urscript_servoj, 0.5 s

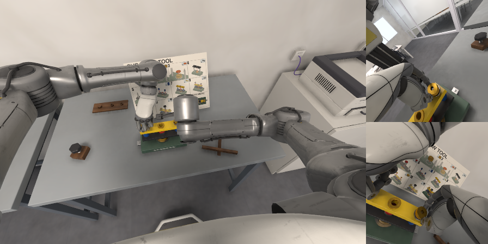R joints 44 37 -69 124 16 -100 92, 549 -89 992, 0 1 -100, 99 -16 0, 9, tips 16 37 132, 25 72 136, 6 52 127, -11 46 60. L joints 78 26 -82 84 111 -101 -131, 551 57 993, -1 -3 -100, 92 -40 0, 4, tips 17 -41 132, 26 -74 135, 6 -49 127, -11 -47 60. Torso joints 864. Base. Camera 129 -20 1553, 59 -11 -80, -20 -98 0
servoj([0.7602, 0.6374, -1.1991, 2.1715, 0.2751, -1.7431, 1.6044]) # right
rq_move(234) # right
set_thumb([0.016, 0.037, 0.132]) # right
set_index([0.025, 0.072, 0.136]) # right
set_middle([0.006, 0.052, 0.127]) # right
set_ring([-0.011, 0.046, 0.060]) # right
servoj([1.3563, 0.4617, -1.4322, 1.4720, 1.9374, -1.7613, -2.2826]) # left
rq_move(245) # left
set_thumb([0.017, -0.041, 0.132]) # left
set_index([0.026, -0.074, 0.135]) # left
set_middle([0.006, -0.049, 0.127]) # left
set_ring([-0.011, -0.047, 0.060]) # left
set_torso([0.864])
set_base([0.000, 0.000, 0.0000])

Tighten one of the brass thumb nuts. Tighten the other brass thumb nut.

servoj([0.7618, 0.6338, -1.1982, 2.1635, 0.2785, -1.7394, 1.6020]) # right
rq_move(255) # right
set_thumb([0.021, 0.076, 0.114]) # right
set_index([0.021, 0.042, 0.125]) # right
set_middle([0.005, 0.048, 0.126]) # right
set_ring([-0.011, 0.045, 0.061]) # right
servoj([1.3539, 0.4614, -1.4316, 1.4637, 1.9359, -1.7655, -2.2906]) # left
rq_move(255) # left
set_thumb([0.024, -0.079, 0.113]) # left
set_index([0.022, -0.045, 0.126]) # left
set_middle([0.006, -0.043, 0.125]) # left
set_ring([-0.011, -0.046, 0.060]) # left
set_base([0.000, 0.000, -0.0008])
